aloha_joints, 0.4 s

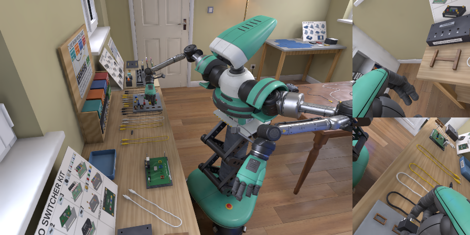R joints 80 110 -93 92 136 -70 -104, 301 -530 53, 1 -1 -100, 35 94 0, 6, tips 15 31 124, 15 62 125, 7 44 68, -9 40 60, -21 40 54. L joints 68 112 -54 131 72 -61 54, 421 430 203, 1 0 -100, -92 -39 -1, 22, tips 15 -28 124, 24 -65 125, 7 -65 125, -10 -40 66, -21 -39 59. Torso joints 189. Base. Camera 855 729 805, -43 -72 -54, -86 51 1
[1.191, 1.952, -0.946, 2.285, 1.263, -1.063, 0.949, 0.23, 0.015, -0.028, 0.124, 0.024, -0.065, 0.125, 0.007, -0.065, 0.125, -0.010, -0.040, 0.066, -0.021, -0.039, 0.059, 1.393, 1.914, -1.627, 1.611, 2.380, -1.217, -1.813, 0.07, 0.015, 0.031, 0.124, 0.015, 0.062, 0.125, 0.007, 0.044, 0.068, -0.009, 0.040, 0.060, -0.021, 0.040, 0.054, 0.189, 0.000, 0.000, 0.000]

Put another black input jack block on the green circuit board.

[1.191, 1.952, -0.946, 2.285, 1.264, -1.062, 0.948, 0.23, 0.015, -0.028, 0.124, 0.024, -0.065, 0.125, 0.007, -0.065, 0.125, -0.010, -0.040, 0.066, -0.021, -0.039, 0.059, 1.396, 1.929, -1.598, 1.623, 2.374, -1.243, -1.792, 0.00, 0.016, 0.046, 0.119, 0.017, 0.047, 0.120, 0.007, 0.044, 0.065, -0.009, 0.041, 0.058, -0.021, 0.041, 0.052, 0.189, 0.000, 0.000, 0.000]
